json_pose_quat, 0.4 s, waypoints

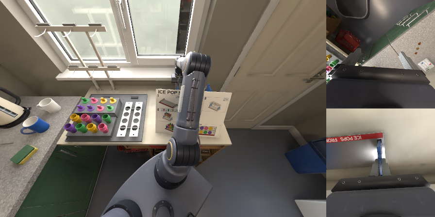R 415 -603 88, 0 -1 -100, 70 71 0, 7. L 343 463 322, 0 0 -100, 0 100 0, 110. Base. Head -45 53. Camera 25 -53 687, 43 -43 -80, -70 -71 0
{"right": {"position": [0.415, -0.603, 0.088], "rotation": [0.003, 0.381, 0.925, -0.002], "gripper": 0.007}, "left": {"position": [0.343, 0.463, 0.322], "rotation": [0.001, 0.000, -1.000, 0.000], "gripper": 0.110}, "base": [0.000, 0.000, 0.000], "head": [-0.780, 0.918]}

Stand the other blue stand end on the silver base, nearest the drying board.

{"right": {"position": [0.415, -0.603, 0.078], "gripper": 0.000}, "head": [-0.778, 0.918]}
